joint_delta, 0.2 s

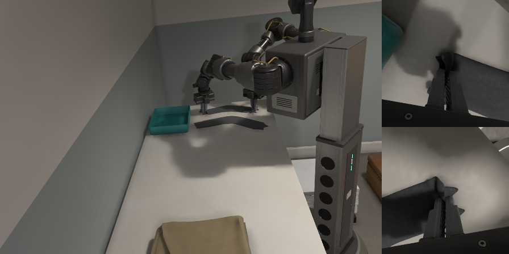R joints 97 23 -123 113 -60 -5 80, 453 -187 14, 0 0 -100, -100 -10 0, 4. L joints 88 -17 -131 33 -51 23 -51, 689 -20 16, 22 -10 -97, -43 -90 0, 5. Torso joints 705. Base. Camera -675 1388 867, 65 -62 -43, -72 -68 -11

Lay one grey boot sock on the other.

R497499499489501503493502 L493491491483502512499501 B500500500
